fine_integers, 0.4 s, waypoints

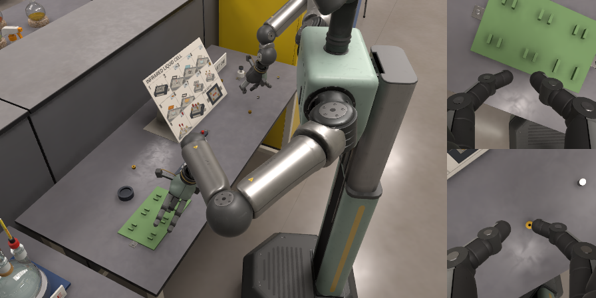R 288 -479 128, 28 -31 -91, -79 -61 -4, 22, tips 0 -21 145, 23 101 131, 0 19 146, -23 101 131. L 518 195 133, 45 -4 -89, -9 -100 0, 17, tips 0 18 145, 23 -102 129, 0 -17 146, -23 -102 129. Base. Camera 284 1030 1146, 6 -74 -67, -100 -8 0
28823,-47947,12768,26208,-13086,5932,2158,0,-2075,14504,2303,10117,13053,0,1853,14635,-2303,10119,13052,51772,19522,13260,30303,-1326,7306,1738,0,1837,14522,2303,-10247,12905,0,-1671,14646,-2303,-10231,12937,0,0,0

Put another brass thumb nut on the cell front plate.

27894,-48431,4873,26251,-12406,5748,2233,0,-2067,14511,2303,10319,12922,0,1853,14652,-2303,10319,12922,51778,19530,13257,30303,-1326,7308,1764,0,1850,14517,2303,-10178,12972,0,-1682,14641,-2303,-10222,12947,14,11,0
